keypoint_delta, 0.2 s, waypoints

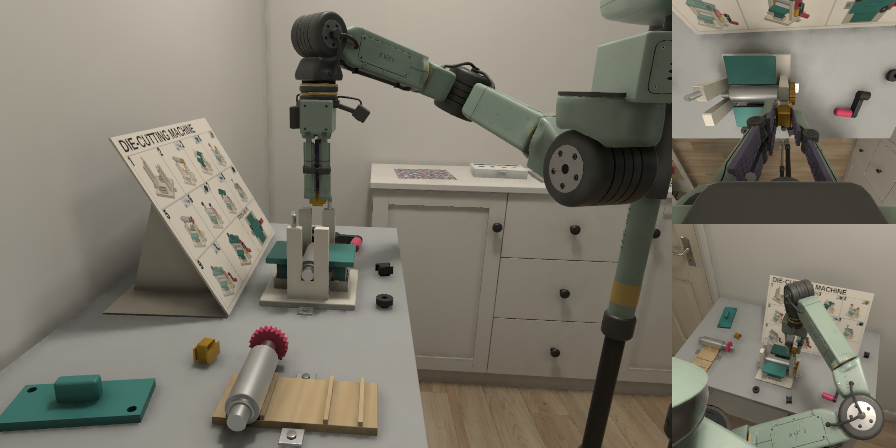R -28 170 814, 0 100 0, 8 0 100, 20. Base. Camera 1118, 0 28 96, 100 -2 0

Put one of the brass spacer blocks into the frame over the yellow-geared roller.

R499501500501500509500501491
